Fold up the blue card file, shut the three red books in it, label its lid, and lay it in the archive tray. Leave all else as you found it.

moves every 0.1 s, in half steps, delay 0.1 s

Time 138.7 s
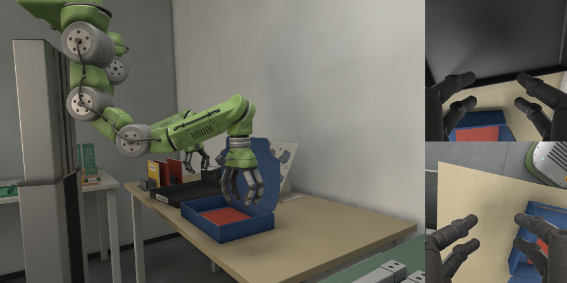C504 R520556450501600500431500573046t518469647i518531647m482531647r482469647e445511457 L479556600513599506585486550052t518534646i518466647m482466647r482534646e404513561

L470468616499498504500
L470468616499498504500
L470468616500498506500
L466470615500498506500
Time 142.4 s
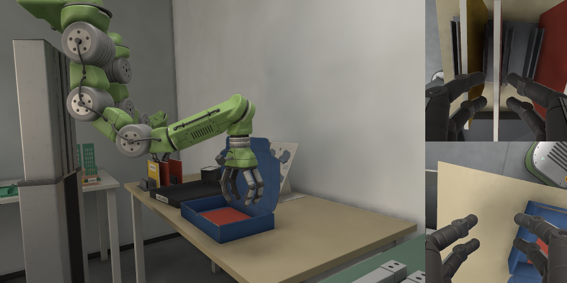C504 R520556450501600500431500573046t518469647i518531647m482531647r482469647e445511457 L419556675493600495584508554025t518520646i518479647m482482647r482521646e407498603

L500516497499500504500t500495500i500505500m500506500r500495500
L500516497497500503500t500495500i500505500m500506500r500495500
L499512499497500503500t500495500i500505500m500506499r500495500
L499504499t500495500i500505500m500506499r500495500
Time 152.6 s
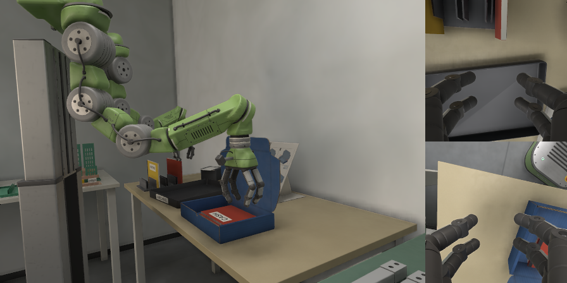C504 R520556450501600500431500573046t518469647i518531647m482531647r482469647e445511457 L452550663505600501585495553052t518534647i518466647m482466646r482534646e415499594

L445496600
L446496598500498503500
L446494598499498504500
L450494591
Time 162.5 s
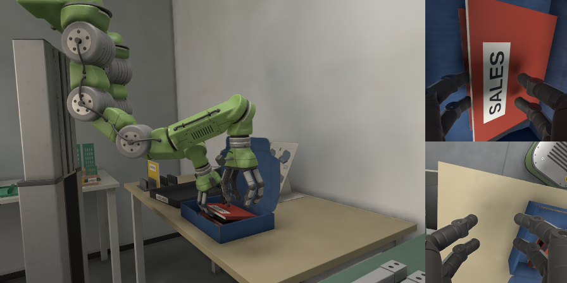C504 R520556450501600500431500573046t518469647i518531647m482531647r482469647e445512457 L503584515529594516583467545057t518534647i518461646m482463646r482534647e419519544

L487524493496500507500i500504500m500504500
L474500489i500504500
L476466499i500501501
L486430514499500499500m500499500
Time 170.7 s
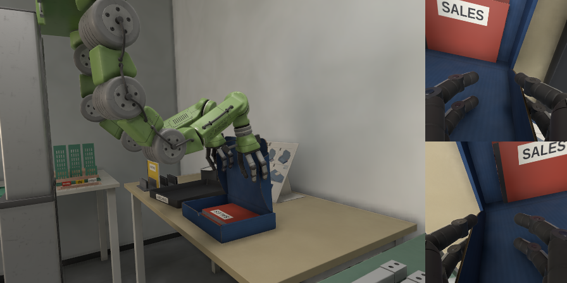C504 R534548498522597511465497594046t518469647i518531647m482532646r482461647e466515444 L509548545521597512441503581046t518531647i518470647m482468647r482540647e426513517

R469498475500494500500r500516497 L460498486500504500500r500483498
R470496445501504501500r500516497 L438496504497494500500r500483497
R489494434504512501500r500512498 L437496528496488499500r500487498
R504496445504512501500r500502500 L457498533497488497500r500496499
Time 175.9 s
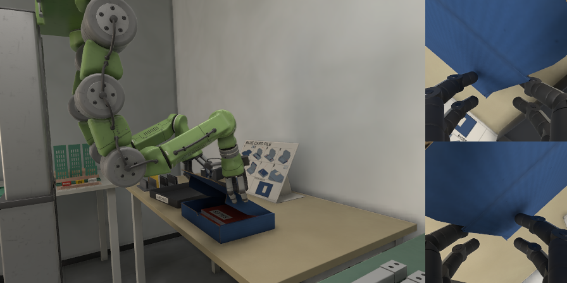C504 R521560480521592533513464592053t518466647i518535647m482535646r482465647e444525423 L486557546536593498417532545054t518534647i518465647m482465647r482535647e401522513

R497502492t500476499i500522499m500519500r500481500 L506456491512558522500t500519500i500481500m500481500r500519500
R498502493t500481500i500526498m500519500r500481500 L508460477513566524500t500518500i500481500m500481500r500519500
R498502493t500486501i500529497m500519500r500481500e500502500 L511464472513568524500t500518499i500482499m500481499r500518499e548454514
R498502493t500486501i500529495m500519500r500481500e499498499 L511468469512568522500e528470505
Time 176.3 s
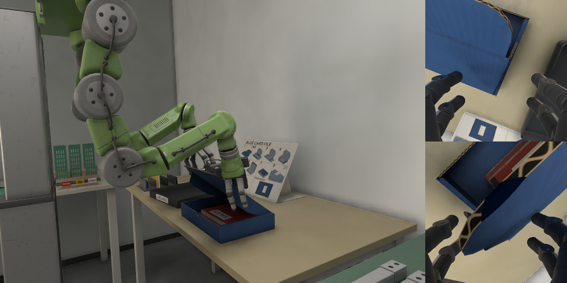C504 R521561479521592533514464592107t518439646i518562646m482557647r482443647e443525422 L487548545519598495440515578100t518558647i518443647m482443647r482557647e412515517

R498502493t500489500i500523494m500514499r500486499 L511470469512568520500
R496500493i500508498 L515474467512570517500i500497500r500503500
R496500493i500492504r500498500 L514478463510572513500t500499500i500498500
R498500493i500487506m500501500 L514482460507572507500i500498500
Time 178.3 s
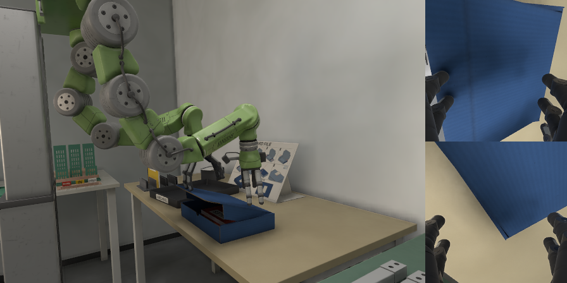C504 R535560488504600507495493600126t518426647i518574646m482574646r482426647e472515443 L490558513519598511586478547120t518567646i518431646m482433646r482567647e401511508

R534518577503468491500 L483544492506500491500
R531526580511466486500 L484540493506500491500
R529530582515466484500 L487534493504500490500
R529534582517468486500 L493520496m500499500
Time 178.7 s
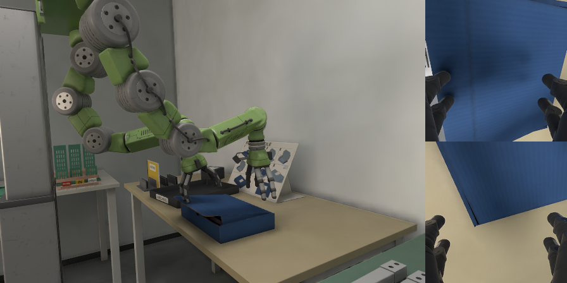C504 R543565505508599509470493595126t518426647i518574646m482574646r482426647e479510452 L487567511525596514584471546118t518567646i518433646m482434647r482567647e394514509

R526538576517470486500
R519548555513478487500 Lm500498500
R509560534508486491500
R500564514507494496500
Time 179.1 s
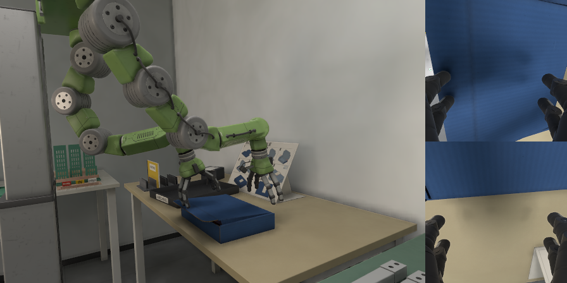C504 R548574520513597519451489587126t518426647i518574646m482574646r482426647e482506458 L487569511527595514584470546118t518567646i518433646m482433647r482567647e394514509

R494560500
R494538494
hold
hold
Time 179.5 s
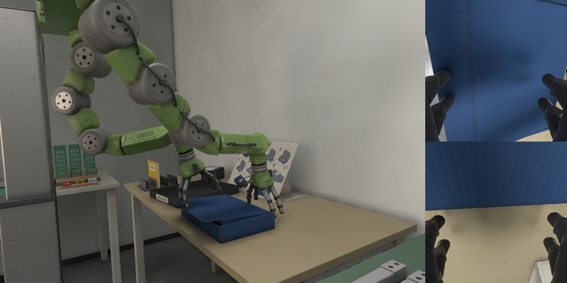C504 R548584521513597521450488586126t518426647i518574646m482574646r482426647e483506458 L487569511527595514584470546118t518567646i518433646m482433647r482567647e393514509

R499500499
hold
hold
hold
hold
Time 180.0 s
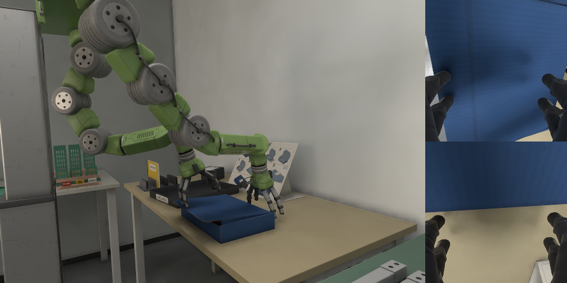C504 R548584521514597522450488586126t518426647i518574646m482574646r482426647e483506458 L487569511527595514584470546118t518567646i518433646m482433647r482567647e394514509

L500500500
R500500500
L500502500
hold
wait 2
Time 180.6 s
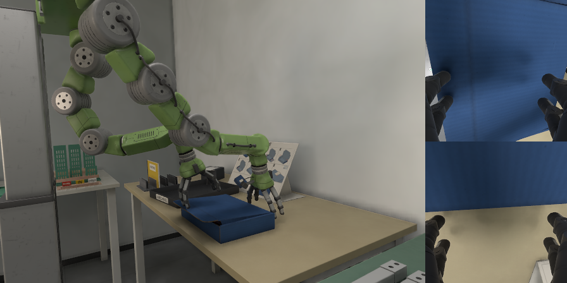C504 R548585521514597522450488586126t518426647i518574646m482574646r482426647e483505458 L487569511527595514584470546118t518567646i518433646m482432647r482567647e394514509

R484496490 L493518499503500497500
R473496485 L490536499
R479498488 L490540496504500496500m500501500
L493534496503500494500
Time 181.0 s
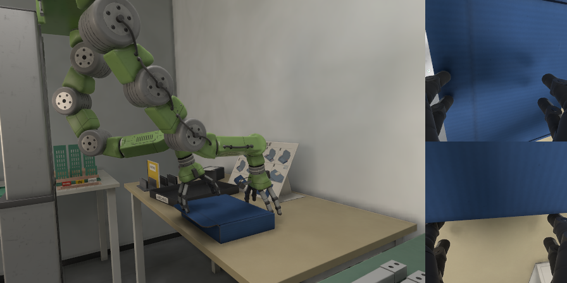C504 R545584519514597522450488586126t518426647i518574646m482574646r482426647e479509455 L486574511528595516583468545118t518567646i518433646m482433647r482567647e392515509

L494536497503500494500
L494540497
R499500499 L493538499504500496500
Ri500500501 L494532500504500493500i500500501m500499500
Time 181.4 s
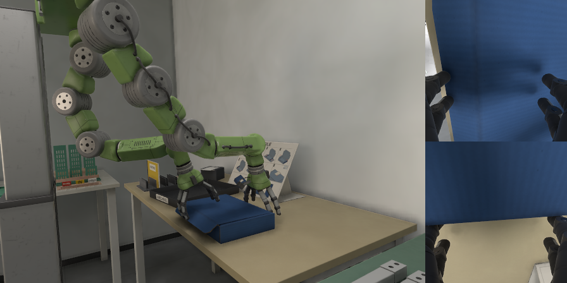C504 R545584519514597522450488586126t518426647i518574646m482574646r482426647e479509455 L486580511530594516583466545118t518567646i518434646m482433646r482567647e391516509

hold
L500510503501500499500
L510484504500500500500m500502501
Ri500499500 L511470506500500500500
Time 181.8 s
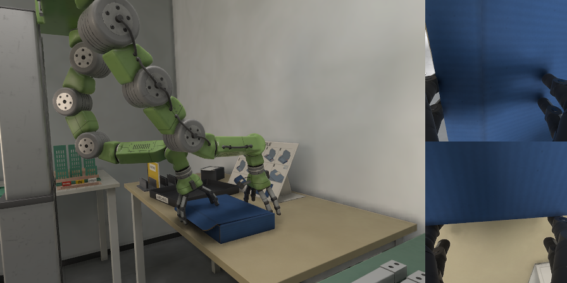C504 R545584519514597522450488586126t518426646i518574647m482574646r482426647e479509455 L485582511530594516583466545122t518567646i518429646m482429645r482567647e390517509

Rt501500500 L516466507499500501500i500505502m500504502
L521464510500500503500i500507502m500506502
L528468514499500504500i500509503m500508503
L534472517497500506500i500510503m500510503
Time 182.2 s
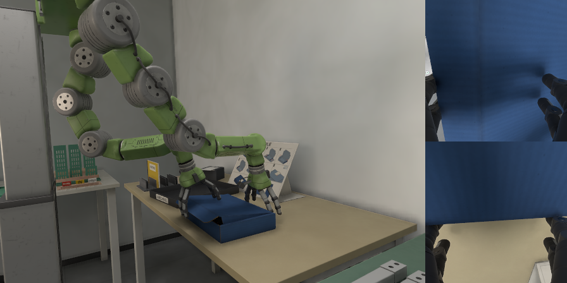C504 R546584519514597522450488586126t518426646i518572648m482574646r482426647e480509455 L488576513526595515584470545125t518567646i518426644m482426644r482567647e395516509

Ri500502499 L537480516497498506500i500512504m500512504
R490504496499496501500i500504498 L540488516497498506500i500514504m500514504
Rt501501501 L537496516494500509500i500515504m500515505
Ri500505498 L531502514492500511500m500514504
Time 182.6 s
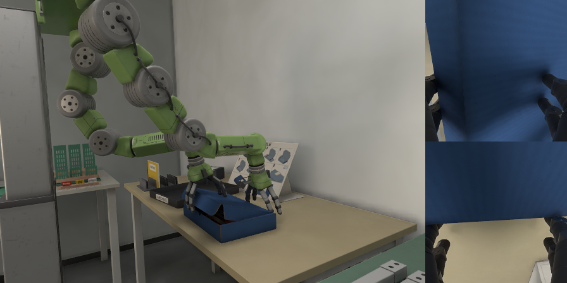C504 R546584520514597522450488586126t519425646i518571648m482574646r482426647e480509456 L495575516520597511586477546120t518567646i518431646m482431646r482568646e405514509

Ri500505498 L520508508492498514500i500511503
Ri500506498 L510510504490498519500i500509503m500510503r500498501
L504512501489498520500r500496501
Ri500506497 L501518501488498521500t500495502i500506502r500494502
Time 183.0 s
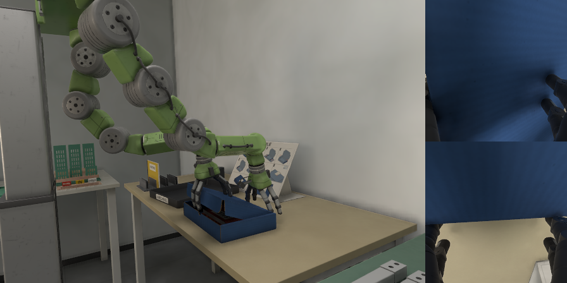C504 R546583519515597521451488586126t519425647i518572648m482574646r482426647e480508456 L497574517513599507587485547119t518571645i518436648m482436648r482571645e412513509

Rt500502500i500506497 L501522501488498524500t500494503i500505501m500506501
Ri500507496 L501526501485500527500t500493503r500492503
L499530501486500526500t500493503i500504500m500506501r500492503
Ri500508496 L499528501489500520500t500494503i500505501m500507501r500493503
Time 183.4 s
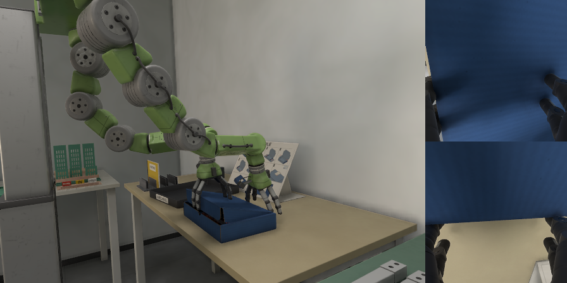C504 R546584519515597521451488586126t518427647i518572647m482574646r482426647e480508456 L497576517506600503588493548120t518569646i518433647m482432647r482569645e417512510

L497532500490500519500t500493503m500508502r500493503
Ri500509497 L497528500r500493503
Rt500499500 L494526500m500511503r500493503
L493520499i500510502m500512503r500492503
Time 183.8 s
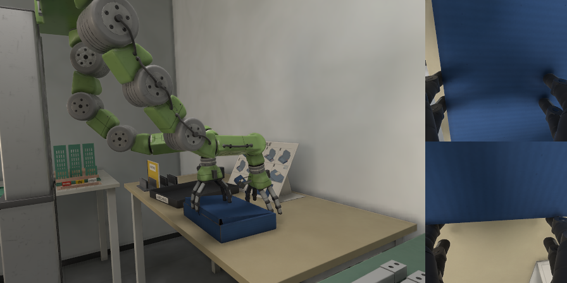C504 R546584519515597521451489586126t518427647i518573647m482574646r482426647e480508456 L497578517504600503588495548122t518569646i518431646m482430646r482569646e417512510

Ri500509496 L487510496494500509500t500493502m500513503
L480498492499500501500t500494501i500508502m500509502
Rt501499500 L479486490500502500500t500491502i500511503m500512503r500487503
R494494497 L483476492499502501500t500490502i500515503m500515503r500484503
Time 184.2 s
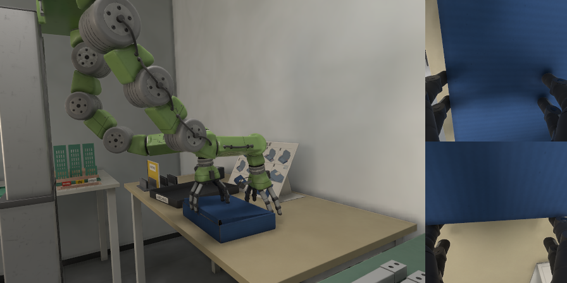C504 R545584519513597521450488586126t518426647i518577645m482574646r482426647e480509455 L494578515507600504588492548111t519564648i518437648m482436647r482563648e412513509

R510468493i500504498 L491462494t500495501i500510502m500510502r500490501
R525442486i500502499 L499452499499500501500t500506499i500492498m500493498r500509498
R525438469494500503500i500498501 L509452503500500500500t500509498i500487497m500488497r500513497
R513450449487502507500t499501500i500495502 L519458510501500499500t500507498i500489497m500489497
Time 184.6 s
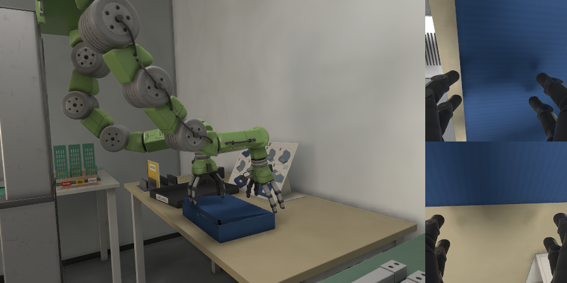C504 R549575516513597520450489586126t519425647i518580644m482574646r482426647e481508454 L493569515507600503588492547112t519565648i518437648m482437648r482562648e412511509

R502464435483502512500i500494503 L534474517m500496499
R492474428479502513500 L540496522
R488478424478502514500 L527522515501500499500
R488482429478502514500 L507542504503500497500
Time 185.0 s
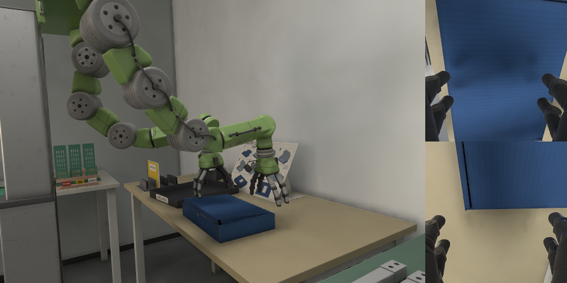C504 R548569500504600506452496588126t518426647i518575647m482574646r482426647e482509451 L501568519507600504588491547118t519567647i518433646m482433647r482567647e419510510

R491486458 L496548499
R493494485494500503500 L494542497
L496532499
R499500499499500501500 L497524500
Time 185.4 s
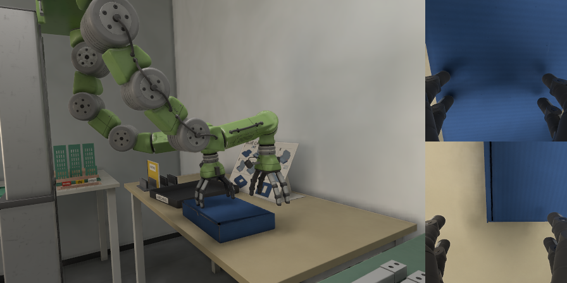C504 R547567495501600501452500588126t518426647i518574647m482574646r482426647e483508450 L500577519508600505588491547118t519567647i518433646m482434647r482567647e418512510

L497512500
hold
hold
hold
R492494459t500505500i500494500m500494500r500505500 L494466503501498499500t500494500i500506500m500506500r500495500
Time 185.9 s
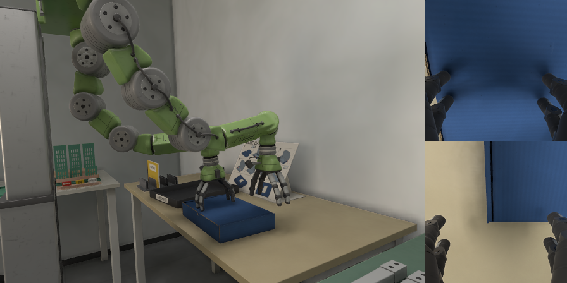C504 R547567495500600500452500588126t518426647i518574647m482574646r482426647e483508451 L501578519508600505588491547119t519567647i518433646m482433646r482567647e418512510

R486488420t500511500i500488500m500488500r500511500 L492434514503496497500t500488500i500512500m500511500r500489500
R480486403t500511500m500488500r500511500 L477436547504490496500t500488500i500513500m500512500r500488500
R482486401t500509500i500490500m500488500r500510500 L459462583506484497500t500492500i500513500m500512500r500489500
R482488404t500506500i500490500m500488500r500510500 L450476602508480497500t500495500i500513500m500512500r500489500
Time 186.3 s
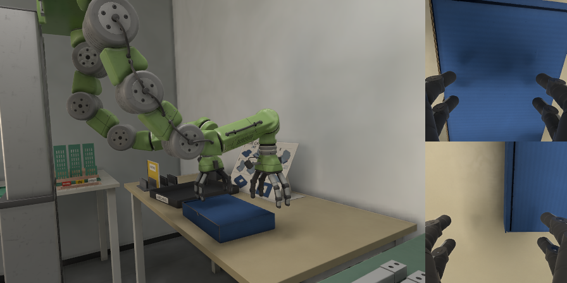C504 R545565478500600501452499588110t518437647i518563647m482562647r482437647e476514440 L497568526509599507585488552095t518555647i518444646m482444647r482556647e414511512

R483488405497500500500t500506500i500489500m500488500r500511500 L449482607508480497500t500496500i500513500m500512500r500488500
R483490405t500506500i500490500m500488500r500510500 L449482607508480497500t500495500i500513500m500512500r500488500
R485490404t500506500i500490500m500488500r500510500 L449482607508480497500t500493500i500512500m500512500r500488500
R483488403t500507500i500489500m500488500r500511500 L450482605508478497500t500492500i500512500m500512500r500488500
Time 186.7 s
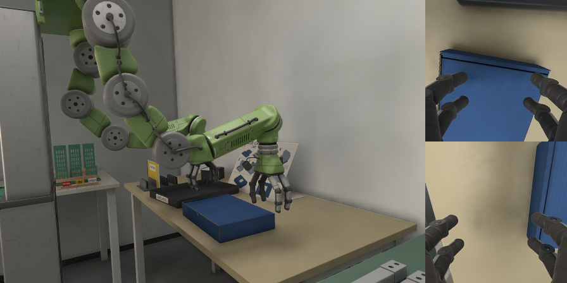C504 R541563458501600500452500588090t518445647i518551647m482548647r482449647e469518431 L487564549511599513576483563075t518550647i518459646m482458647r482543647e408511514

R483488408t500508500i500489500m500488500r500511500 L450482605508478497500t500491500i500505500m500511500r500489500
R488492444t500509500i500489500m500488500r500511500 L449480607508480497500t500491500i500505500m500505500r500495500
Rt500509500i500488500m500488500r500512500 L449480607508480497500t500489500i500503500m500504500r500495500
R499498499t500509500i500488500m500495500r500512500 L450482608508478497500t500499500i500502500r500498500
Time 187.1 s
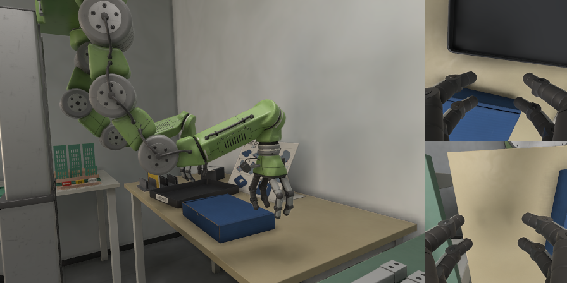C504 R539561443501600501452500588068t518455647i518538647m482534647r482461647e465519427 L476560572511597520565478573056t518539647i518468646m482468647r482532647e406511517

Rt500509500i500495500m500495500r500505500 L450484608510478498500t500492499i500514497m500515497r500485497
R500500500t500512500i500494500r500506500 L449482607510480498500t500498500i500501500m500501500r500499500
Rt500501499i500497499r500503499 L448482603508480497500t500495500
Rt500508498i500484496m500486497r500516496 L443480595508480497500t500497500
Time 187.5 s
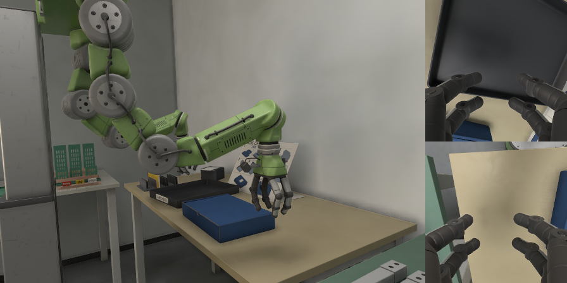C504 R539561443500600500452500588047t518467647i518530647m482528647r482470647e466518427 L466556595509596526552473581042t518532646i518474646m482475646r482525646e408510524

Rt500503500i500499500m500499500r500501500 L437482584508480497500
Rt500505500 L432484565508482497500
Ri500502500m500502500r500498500 L426486550507484498500
Rt500502500i500503500m500503500r500497500 L424484543507484498500
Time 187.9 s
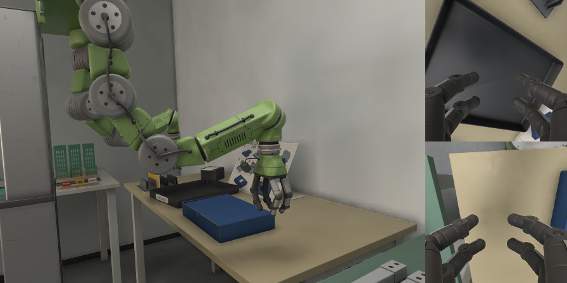C504 R539561443500600500452500588039t518471646i518526647m482525646r482474647e466518427 L450553614507594533539467586044t518530646i518470646m482470647r482530647e406509528

Rm500502500 L426484542506484497500
L424486541506484497500
L424486541506484500500
L426486542506486500500
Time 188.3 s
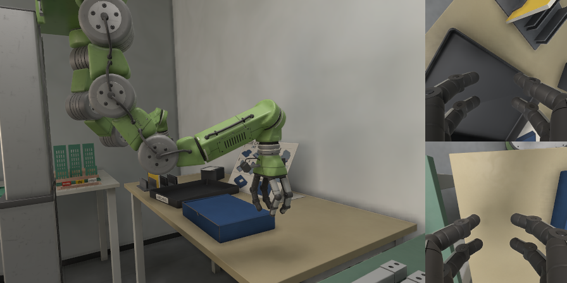C504 R539561443500600500452500588039t518472646i518527646m482527646r482473646e466518427 L435550622506593537529463588044t518530646i518470646m482470647r482530647e403509530

L426486542507486498500
L426486539506484497500
L426486539506484497500
L424486541507484498500
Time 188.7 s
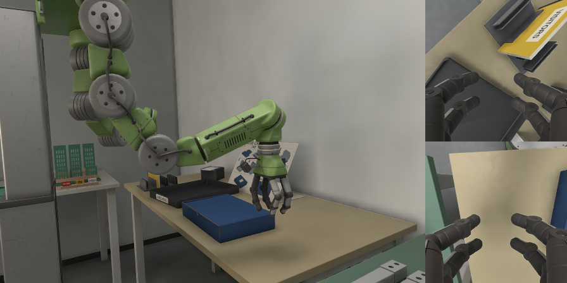C504 R539561443500600500452500588039t518473646i518527646m482527646r482473646e466518427 L419547631503591541518460590044t518530646i518470646m482470647r482530647e400509534

L424486541506484500500
L427486541504486499500
L427486541506486497500
L424486541507484498500
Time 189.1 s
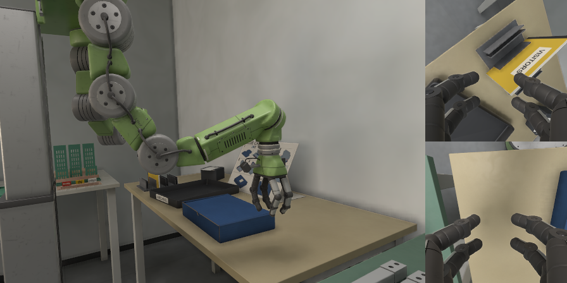C504 R539561443500600500452500588039t518473646i518527646m482527646r482473646e466518427 L403544641500590544508456590044t518530646i518470646m482470647r482530647e396507540

L424486541507484498500
L424484541507484498500
L426484539506484497500
L426486539504484499500
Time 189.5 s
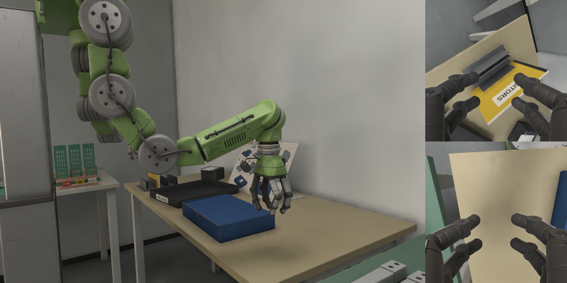C504 R539561443500600500452500588039t518473646i518527646m482527646r482473646e466518427 L387542650496588548496452588044t518530646i518470646m482470647r482530647e392505547

L431486536504486499500
L456490522504492499500
hold
hold
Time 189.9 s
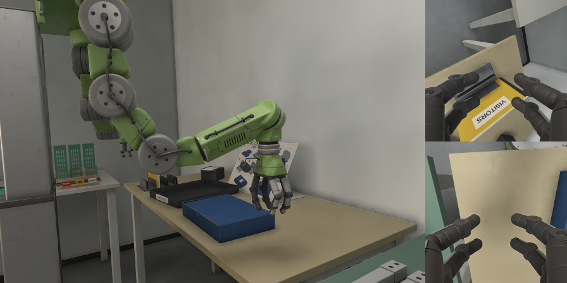C504 R539561443500600500452501588039t518473646i518527646m482527646r482473646e466518427 L375540657494587549488450586044t518530646i518470646m482470647r482530647e389503552

L501496496501500501500
hold
hold
hold
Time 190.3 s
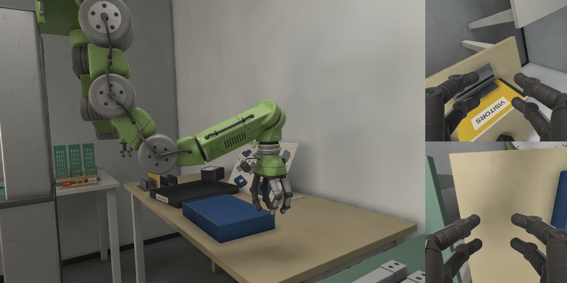C504 R539561443500600500452500588039t518473646i518527646m482527646r482473646e466518427 L375540657493587550489450586044t518530646i518470646m482470647r482530647e389503551

L500498497
hold
hold
B500500499
B500505494
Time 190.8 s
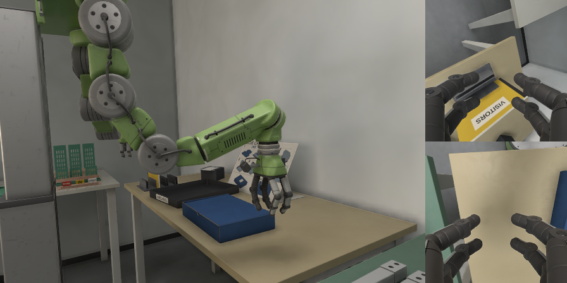C504 R539561443500600500452501588039t518473646i518527646m482527646r482473646e466518427 L375540657493587550489450586044t518530646i518470646m482470647r482530647e389503551

B499513483
B498523471
B497532459
B497541449
